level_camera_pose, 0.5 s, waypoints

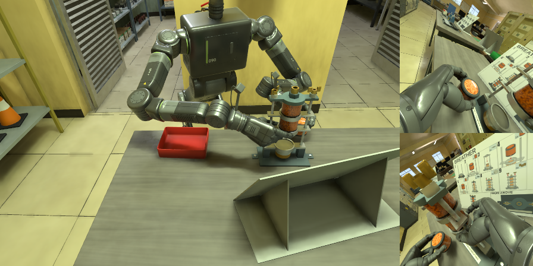R 238 508 648, 82 42 40, 44 0 -90, 36, tips 17 12 125, 16 81 125, 6 45 63, -10 42 56, -22 42 51. L 336 565 749, -7 38 -92, -100 0 7, 52, tips 14 -13 124, 24 -79 125, 6 -81 125, -10 -40 60, -21 -40 54. Base. Camera 638, -4 61 79, 100 7 0
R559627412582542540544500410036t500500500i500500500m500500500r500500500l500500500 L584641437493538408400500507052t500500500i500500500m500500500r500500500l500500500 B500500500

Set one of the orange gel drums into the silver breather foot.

R560627412582542540544500410021t508543487i504455485 L565635436493537408400500507037t502482498i499510499m500508498r500499496l500499497
